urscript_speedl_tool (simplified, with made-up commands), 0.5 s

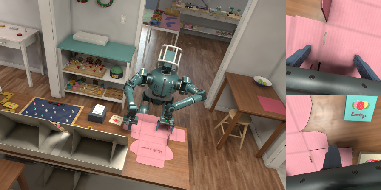R 77 1175 1122, 1 100 0, -100 1 6, 0. L 369 1216 1175, -4 96 -28, -99 0 13, 110. Base. Camera 1233, 9 59 80, 99 -16 0

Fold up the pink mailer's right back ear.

right: speedl(in_tool([0.000, -0.001, 0.064, 0.00, 0.01, 0.02]), a=5)
right: rq_move(255)
left: speedl(in_tool([0.000, 0.000, 0.000, 0.00, 0.00, 0.00]), a=5)
left: rq_move(0)
set_base([0.000, 0.000, 0.000])
